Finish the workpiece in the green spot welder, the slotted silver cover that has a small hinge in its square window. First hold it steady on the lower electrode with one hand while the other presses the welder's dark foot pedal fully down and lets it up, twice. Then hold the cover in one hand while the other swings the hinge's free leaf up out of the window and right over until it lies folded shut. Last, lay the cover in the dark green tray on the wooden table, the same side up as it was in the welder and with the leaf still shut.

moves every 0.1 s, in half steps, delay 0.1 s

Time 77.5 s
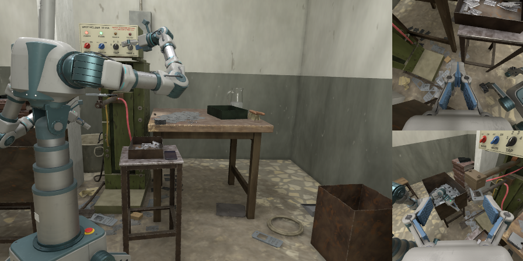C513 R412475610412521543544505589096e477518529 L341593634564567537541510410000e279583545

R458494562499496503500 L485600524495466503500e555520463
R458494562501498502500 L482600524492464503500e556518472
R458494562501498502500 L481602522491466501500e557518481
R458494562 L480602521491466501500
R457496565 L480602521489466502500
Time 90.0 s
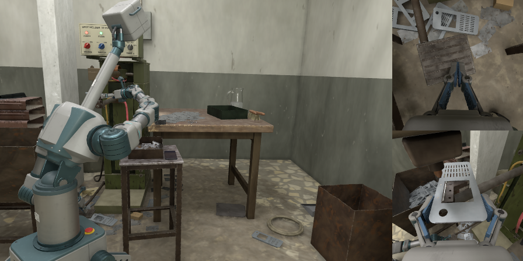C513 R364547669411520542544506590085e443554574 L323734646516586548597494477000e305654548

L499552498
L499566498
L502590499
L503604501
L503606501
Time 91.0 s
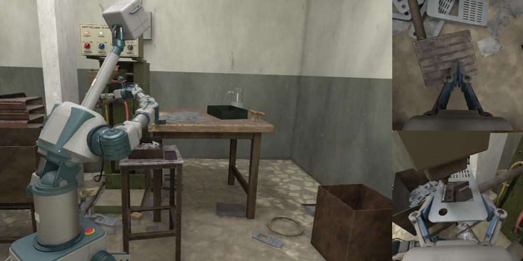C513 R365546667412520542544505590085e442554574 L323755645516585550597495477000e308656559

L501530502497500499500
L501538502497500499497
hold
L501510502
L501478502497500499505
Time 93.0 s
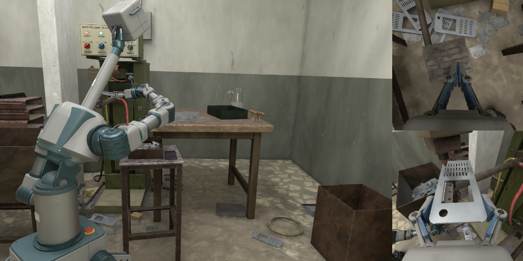C513 R384545659412520543544505590085e465553565 L323728645516586549597495477000e305653545

R551496473
R529496483
hold
R501498497500500500500
hold
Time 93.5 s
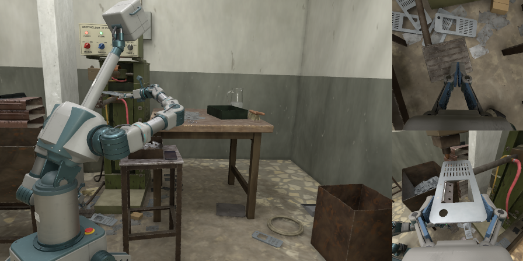C513 R396544653411520542544505590085e474555559 L323728645516586549597495477000e305653545

hold
hold
hold
R502498499
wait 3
L500496500
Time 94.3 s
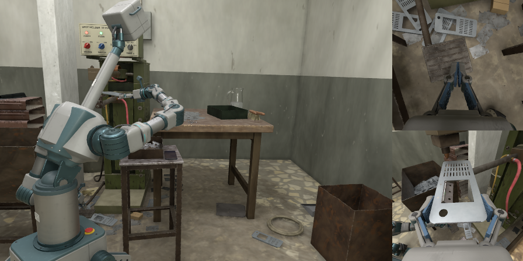C513 R396545653412520542544505590085e474555560 L323728645516586549597495477000e305653545

R501498497e495498503 L500492500
L500488500
Re496500501 L500486500502500499500e497490507
Re494502502 L500484500e497486507
R501498497e493500500 L501476502e500484507
Re493500500 L502476499e499484506
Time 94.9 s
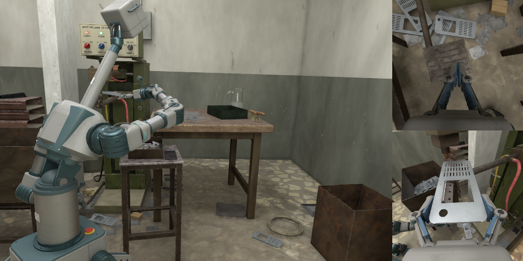C513 R396545653412520542544505590085e474553559 L323725646517585550597495477000e304651545

Re493498500 L503472501e499480506
Re490496499 L500468500e501476504
Re489494498 L499464498e501472504
Re488492496 L499462498e501470504
Re486492497 L500460500e501468504
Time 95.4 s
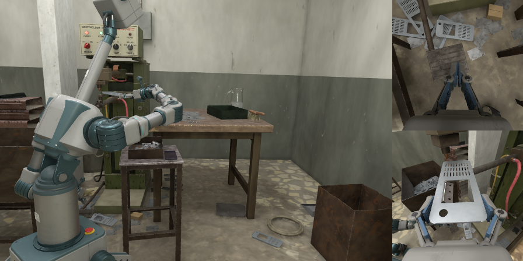C513 R396545653411520542544505590085e472550558 L324718646517585550597495477000e304644545

Re485492496 L500458500e501466504
Re483490497 L501456497e501464504
Re482488495 L501456497e499462503
Re482488495 L499454498e499462503
Re481488496 L499452498e499462503
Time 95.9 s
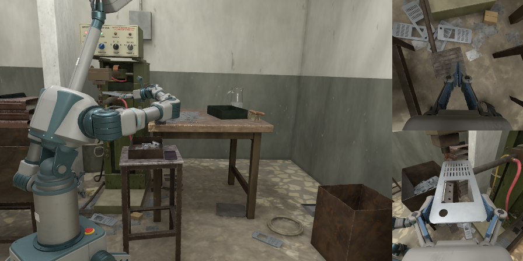C513 R396545653411520542544505590085e469546556 L324707646517585550597495477000e303635545

Re481488496 L499452498e499462503
Re481486496 L499452498e499462503
Re479486497 L499450498e498462504
Re479486497 L500452500e498462504
Re479486497 L500456500e499462506
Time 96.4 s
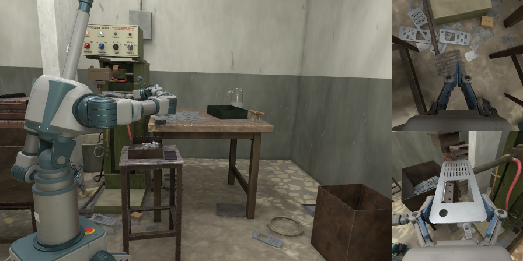C513 R396545653411520542544505590085e465542554 L324695646517585550597495477000e302624544

R499496496e476486497 L501460497e501462504
R499494496e474484498 L499458496e498460504
Re474482498 L498454497e498458504
Re473482499 L499456498e499460506
Re473482499 L499460498e499460506
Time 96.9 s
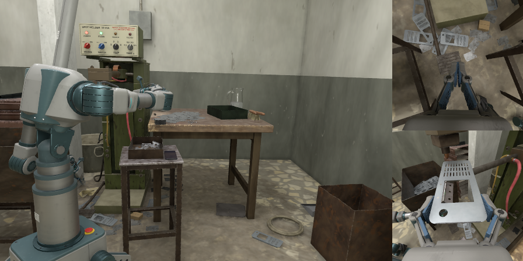C513 R396545653411520542544505590085e460537552 L323684646517585550597495477000e301613544

R501496497e473480499 L499462498e497460507
Re471480500 L499462498e498460508
Re471482500 L499464498e500462507
Re474486501 L501468497e499468506
Re478488503 L501472497e498476504
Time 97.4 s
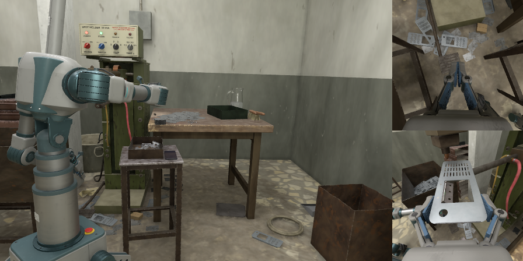C513 R396545653411520542544505590085e454531551 L323674646517585550597495477000e300602545

R501494497e481488503 L499476498e496480505
R501492497e482490502 L499480498e497482507
R499492496e485492503 L501482497e499486506
Re488494503 L501486497e499490506
R499494496 L501490497e497494507
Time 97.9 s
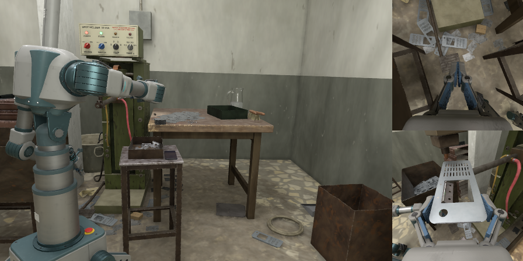C513 R396545653412520542544506590085e451528551 L323669646517585550597495477000e299597545

L501492497498500501500e497496507
hold
hold
hold
R510500476504500499500 L519484485504506495500
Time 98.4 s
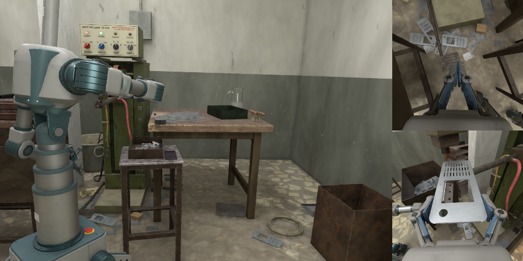C513 R396545653412521542544506590085e450528551 L323669645516586549597495477000e299596545

R521508457508500497500 L539470469508512490500
R529512442509500496500 L560456453510520486500
R531514438508500494500 L573444444509526482500
R531516438510498493500 L575434440508528480500
R531516438510498493500 L574428441509530482500
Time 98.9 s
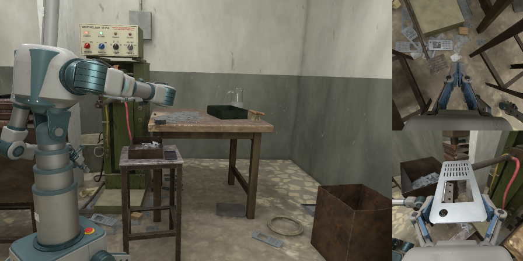C513 R402549642413522544545498589085e464531541 L336659635533580550591486461000e294594536

R531516438510498493500 L567422445508534483500
R529516439508498494500 L561416447505536482500
R529516439509498496500 L557410449504536485500
R529516439511498495500 L552406453503536486500
R531518438510500493500 L546402457502538489500
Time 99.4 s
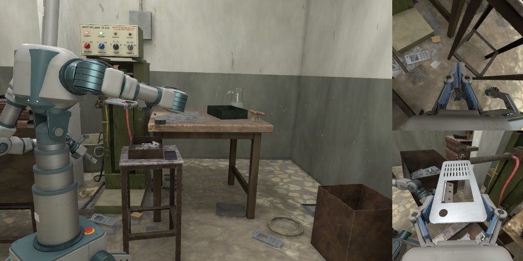C513 R409554626414523546544487589085e477535526 L353637622558571541573478435000e282588532

R530516441510500493500e534506446 L540398463501540490500
R530516441508498494500 L535394467500540493500
R529516439508498494500 L530392470499540496500
R529516439510498493500 L525390473499540498500
R530516441510498493500 L522390476499540498540
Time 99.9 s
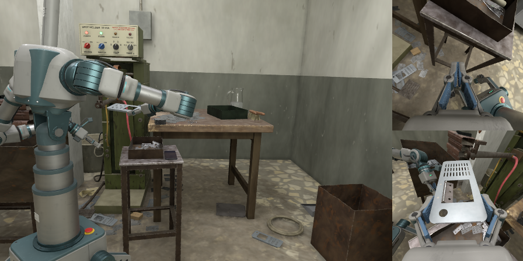C513 R417560610416525548542476587085e486537510 L363610613573566518545474415000e269582544

R530518441508500494500 L522390478498540501540
R530516441509500496500 L520392479498540504540
R526514446509498496500 L521392481500540507540
R521512457507498496500 L522396483499538510540
R512506475503500498500 L527400482499538510539
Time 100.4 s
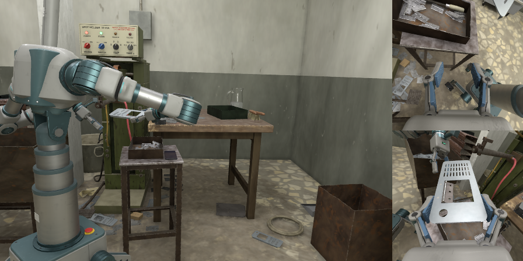C513 R425565595417526549540467585085e491541493 L369582608572569492514474404064e265574572

L530404480501538512500e552452631
L536414478502536513500e571454623
L545420477504536514500e594458618
L557430474507534517500e620468607
L571440466508532516500e646474592
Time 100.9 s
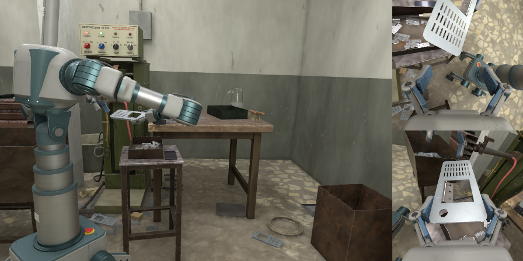C513 R426566593417526549540466585085e491541490 L379559603557577471484476404096e280562606

L584454460510530515500e650466575
L592468455510526515500e637446564
L596484452512522514500e627446545
L592496455511518509500e616456526
L575500464509512506500e587464514
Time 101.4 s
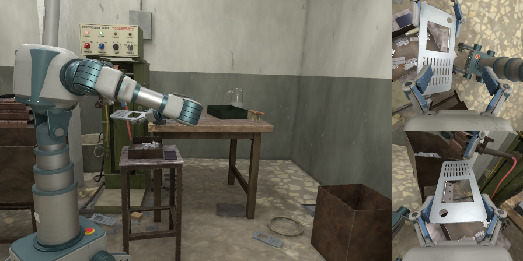C513 R426566593417526549540466585085e491541490 L403552591536587467463481409096e317551625

L551502475507506503500e558478504
L524500486
hold
hold
hold
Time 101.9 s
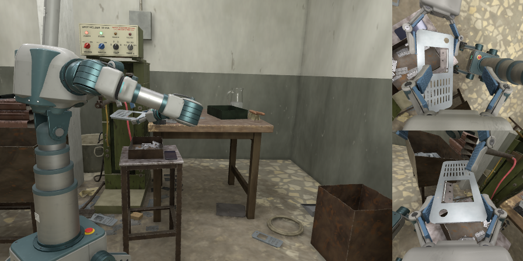C513 R426566593417526549540466585085e491541490 L413552587532590469460483410096e332545626

L498496501500500500500
hold
R497496499 L499498498
R496496501
hold
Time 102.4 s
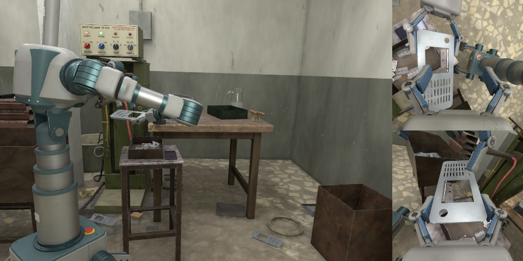C513 R426566593417526549540466585085e491541490 L413552587532590469460483410096e332545626

hold
hold
L501514494
L506530491
R499496498 L507536488
L507532488
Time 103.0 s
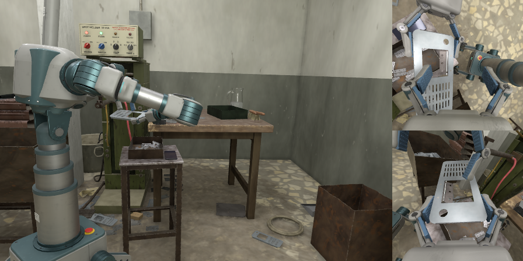C513 R426566593417526549540466585085e491541490 L414557586532590469460483410096e331547626

L508526490
L508524490
L508522490
L506518491
L501510490
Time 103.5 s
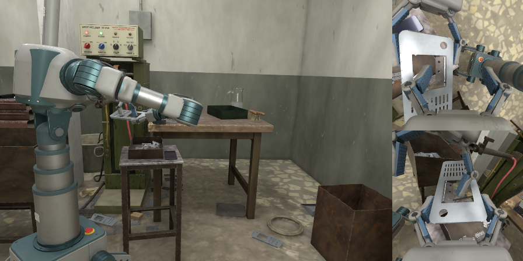C513 R426566593417526549540466585085e491541490 L416565583532590469460483410096e332552624

L496500491
L493488490
L493480490
L495476489
L493478486
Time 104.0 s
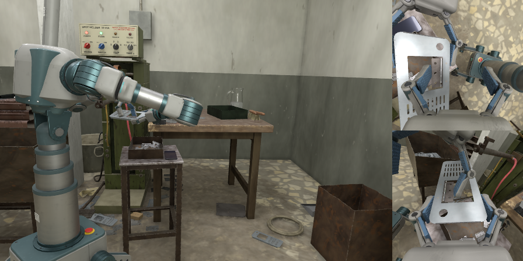C513 R426566593417526549540466585085e491541490 L416563581532590469460484410096e332552623

L490484482
L489490481
L489496476
L488498475
R497496499497500502500 L483486482501500497500
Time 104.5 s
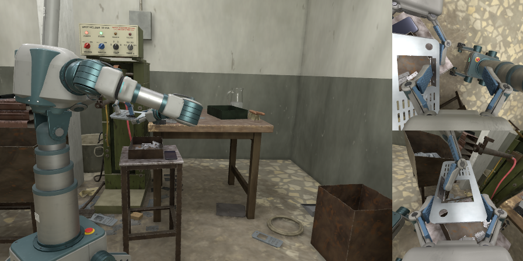C513 R426566593417526549540466585085e491541490 L414561576532590469460483410096e334551623

R497496499493500504500 L482470498502502496500
R498496497487500506500 L483470526504502492500
R498498497481500508500 L486478551505500489500
R496498498478498510500 L486486565505500489500
R497496499476498511500e501484519 L486490569503500491500
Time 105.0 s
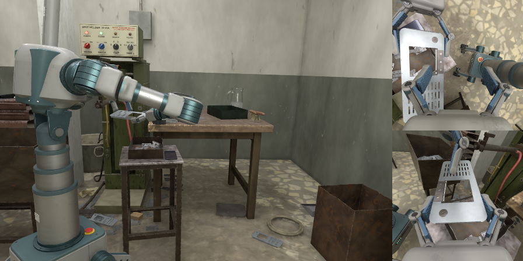C513 R426566593416527546542478588085e491539491 L410555582538588472459489410096e329549625

R497496499476500511500 L487496567505498489500
R499496498480500509500 L486500565507498488500
R498498497484500506500 L486504555508498487500
R499498498489500505500 L490504543509498489500
L493502522
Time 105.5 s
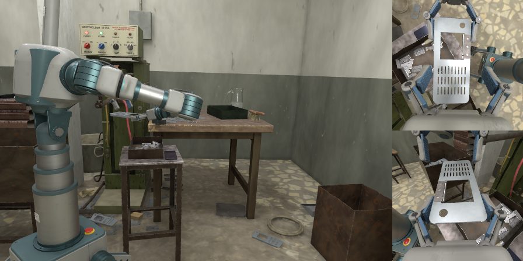C513 R426566593413528541542498591085e492536494 L407556599547585477459498409096e314548626

L497498507
R498496497500500500500
hold
hold
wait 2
L507510496
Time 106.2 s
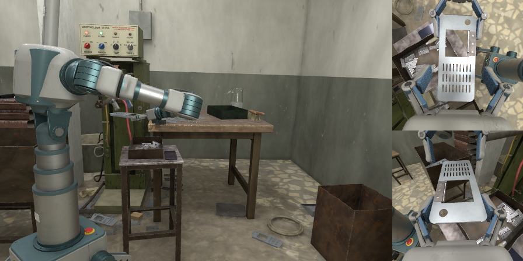C513 R425566593413528541542500591085e492536495 L406556601548585479459500409096e311548626

L513520494503500501500
L514524493
L513520494
L511518495
L508514494
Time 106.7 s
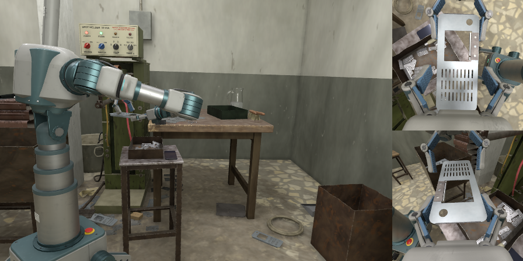C513 R426566593413528541542500591085e492536495 L409562600548585479459501409096e313550625

L504508495
hold
hold
R499496498 L499496498500500500460
L499498498500500500460
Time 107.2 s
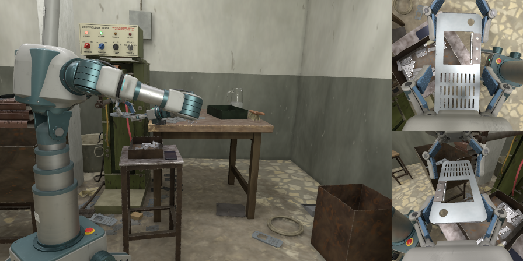C513 R425566593413528541542500591085e492536495 L411564600548585480459501409096e314551624

L501498497500500500460
L499498498500500500460
L499496498500500500490
L499498498500500500490
L501498497500500500490
hold
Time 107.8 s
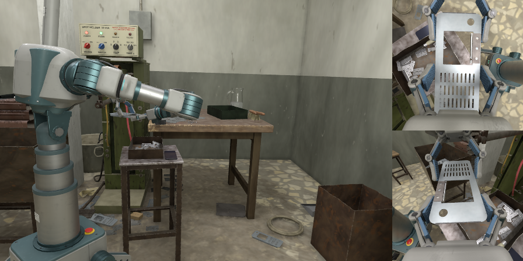C513 R426566593413528541542500591085e492536495 L411564600548585479459501409086e314551624

hold
hold
hold
R499496498500500500510
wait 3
R510494493
